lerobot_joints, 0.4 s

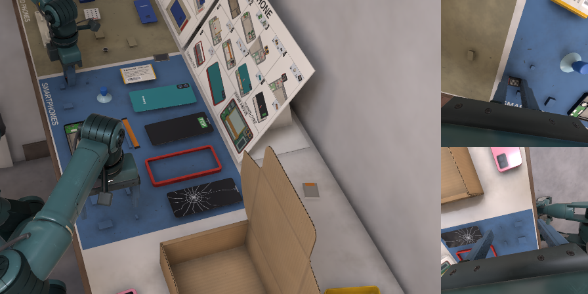R joints 145 66 -123 125 -63 94 -36, 330 -275 133, 0 -1 -100, -100 0 0, 92. L joints 116 64 -115 129 -82 82 -112, 345 247 14, -1 -1 -100, 10 -99 1, 26. Torso joints 247. Base. Camera 210 -1015 1151, 28 60 -75, 94 -35 8
{"right_j1.pos": 144.8, "right_j2.pos": 65.7, "right_j3.pos": -122.8, "right_j4.pos": 125.2, "right_j5.pos": -62.9, "right_j6.pos": 94.2, "right_j7.pos": -35.8, "right_grip.pos": 84, "left_j1.pos": 116.2, "left_j2.pos": 64.4, "left_j3.pos": -115.3, "left_j4.pos": 129.2, "left_j5.pos": -81.6, "left_j6.pos": 81.9, "left_j7.pos": -112.3, "left_grip.pos": 23, "t1.pos": 247.5, "forward.pos": 0.0, "left.pos": 0.0, "turn_left.pos": 0.0}

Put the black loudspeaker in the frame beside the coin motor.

{"right_j1.pos": 144.8, "right_j2.pos": 65.7, "right_j3.pos": -122.8, "right_j4.pos": 125.3, "right_j5.pos": -63.0, "right_j6.pos": 94.2, "right_j7.pos": -35.8, "right_grip.pos": 84, "left_j1.pos": 118.0, "left_j2.pos": 63.8, "left_j3.pos": -114.8, "left_j4.pos": 128.9, "left_j5.pos": -79.6, "left_j6.pos": 83.0, "left_j7.pos": -112.3, "left_grip.pos": 20, "t1.pos": 247.8, "forward.pos": 0.0, "left.pos": 0.0, "turn_left.pos": 0.0}
